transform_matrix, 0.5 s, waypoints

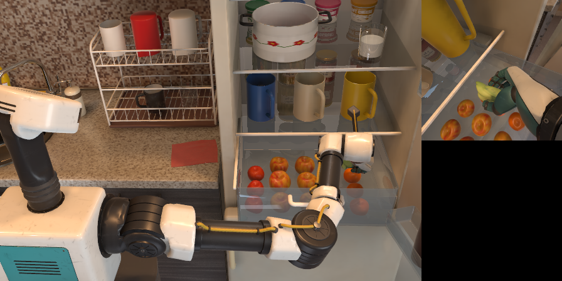R 504 -655 97, 55 46 -69, 34 -88 -32, 38, tips 15 19 124, 21 72 125, 4 72 125, -13 67 121, -28 69 109. Camera -552 -412 963, 79 11 -60, 9 -99 -7
matrix: 0.759 0.341 0.555 0.504 0.059 -0.885 0.463 -0.655 0.648 -0.318 -0.692 0.097; gripper: 0.038; thumb: 0.015 0.019 0.124; index: 0.021 0.072 0.125; middle: 0.004 0.072 0.125; ring: -0.013 0.067 0.121; little: -0.028 0.069 0.109

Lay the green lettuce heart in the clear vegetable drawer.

matrix: 0.553 0.498 0.668 0.573 0.191 -0.856 0.480 -0.654 0.811 -0.138 -0.568 0.063; gripper: 0.023; thumb: 0.014 0.033 0.122; index: 0.021 0.064 0.124; middle: 0.005 0.066 0.123; ring: -0.012 0.065 0.121
